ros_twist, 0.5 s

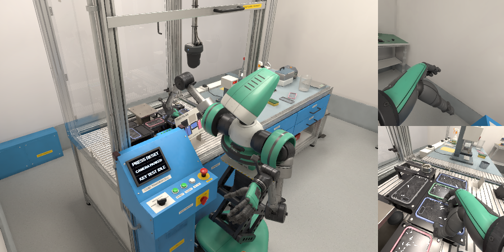R -38 -760 78, -2 -46 -89, -100 1 2, 37, tips 16 12 115, 15 84 116, 7 44 69, -9 40 61, -21 40 55. L 498 263 316, 69 -52 -50, -67 -73 -16, 96, tips 15 12 123, 21 -106 124, 4 -106 125, -13 -107 122, -28 -104 102. Base. Camera 1105 687 1093, -59 -63 -51, -74 68 1

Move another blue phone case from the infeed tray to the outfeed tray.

right_twist: {linear: {x: 0.005, y: -0.002, z: 0.043}, angular: {x: 0.00, y: 0.00, z: 0.00}}
right_gripper: {position: 0.022}
right_thumb: {thumb_x: 0.000, thumb_y: 0.000, thumb_z: 0.000}
right_index: {index_x: 0.000, index_y: 0.000, index_z: 0.000}
right_middle: {middle_x: 0.000, middle_y: 0.000, middle_z: -0.009}
right_ring: {ring_x: 0.000, ring_y: 0.002, ring_z: -0.007}
right_little: {little_x: -0.001, little_y: 0.002, little_z: -0.005}
left_twist: {linear: {x: 0.000, y: 0.000, z: 0.000}, angular: {x: 0.00, y: 0.00, z: 0.00}}
left_gripper: {position: 0.096}
left_thumb: {thumb_x: 0.000, thumb_y: 0.000, thumb_z: 0.000}
left_index: {index_x: 0.000, index_y: 0.000, index_z: 0.000}
left_middle: {middle_x: 0.000, middle_y: 0.000, middle_z: 0.000}
left_ring: {ring_x: 0.000, ring_y: 0.000, ring_z: 0.000}
left_little: {little_x: 0.000, little_y: 0.000, little_z: 0.000}
cmd_vel: {linear: {x: 0.000, y: 0.000}, angular: {z: 0.000}}
